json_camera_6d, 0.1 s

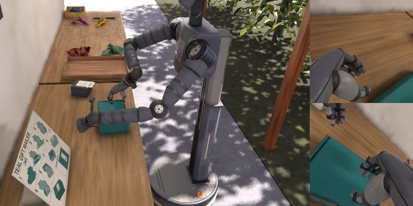R -221 -1 1729, -7 82 57, -99 2 -15, 40, tips 15 19 124, 21 74 125, 4 74 126, -12 74 121, -27 77 109. L -364 111 1609, 15 20 97, 99 -12 -13, 28, tips 15 -25 125, 21 -68 126, 4 -68 125, -13 -68 121, -27 -70 109. Base. Camera 1062, 5 -85 -53
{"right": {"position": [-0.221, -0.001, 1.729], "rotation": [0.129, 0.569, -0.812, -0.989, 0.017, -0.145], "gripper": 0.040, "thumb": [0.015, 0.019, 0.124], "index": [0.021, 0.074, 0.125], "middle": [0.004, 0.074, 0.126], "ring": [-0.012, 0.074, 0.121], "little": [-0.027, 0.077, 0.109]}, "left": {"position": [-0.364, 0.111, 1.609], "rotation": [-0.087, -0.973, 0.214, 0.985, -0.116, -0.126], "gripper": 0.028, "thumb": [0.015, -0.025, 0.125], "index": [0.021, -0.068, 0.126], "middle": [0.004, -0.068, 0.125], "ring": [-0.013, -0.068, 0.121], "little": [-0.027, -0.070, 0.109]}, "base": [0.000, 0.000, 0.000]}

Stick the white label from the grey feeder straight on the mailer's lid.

{"right": {"position": [-0.251, -0.040, 1.773], "rotation": [0.050, 0.609, -0.791, -0.984, -0.105, -0.143], "gripper": 0.036, "thumb": [0.015, 0.025, 0.123], "index": [0.021, 0.071, 0.124], "middle": [0.004, 0.073, 0.125], "ring": [-0.012, 0.070, 0.121], "little": [-0.027, 0.072, 0.109]}, "left": {"position": [-0.341, 0.088, 1.591], "rotation": [0.079, -0.939, 0.333, 0.974, 0.001, -0.227], "gripper": 0.022, "thumb": [0.015, -0.028, 0.124], "index": [0.021, -0.064, 0.126], "middle": [0.004, -0.065, 0.125], "ring": [-0.013, -0.067, 0.121], "little": [-0.028, -0.068, 0.109]}, "base": [0.000, 0.000, 0.000]}
